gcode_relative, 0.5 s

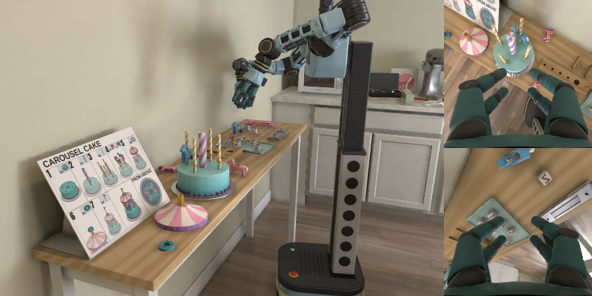R 430 -248 1044, -15 19 -97, -86 -51 3, 42, tips 19 -30 131, 19 29 131, -19 29 131, -19 -29 131. L 386 457 1195, 48 12 -87, 26 -97 0, 34, tips 19 25 131, 19 -25 131, -19 -25 131, -19 25 131. Base. Camera 235 1983 1483, 14 -95 -29, -99 -14 0

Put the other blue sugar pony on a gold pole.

T1 G91 G1 X-7.8 Y9.6 Z-26.3 A-16.0 B5.1 C-11.9 S41.8
T2 G91 G1 X0.4 Y0.2 Z-0.2 A-0.1 B-0.3 C0.3 S34.4
